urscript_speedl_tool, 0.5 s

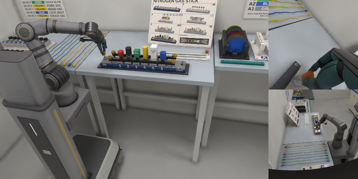R -239 578 1121, -1 100 1, 27 0 96, 6, tips 13 25 105, 13 51 106, 6 38 53. Base. Camera 1509, -6 62 79, 100 9 0

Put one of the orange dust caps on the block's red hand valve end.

speedl(in_tool([0.001, 0.004, 0.010, 0.00, 0.00, 0.00]), a=5)
rq_move(255)
set_thumb([0.000, 0.000, 0.000])
set_index([0.000, 0.000, 0.000])
set_middle([0.000, 0.000, 0.000])
set_base([0.000, 0.000, 0.000])
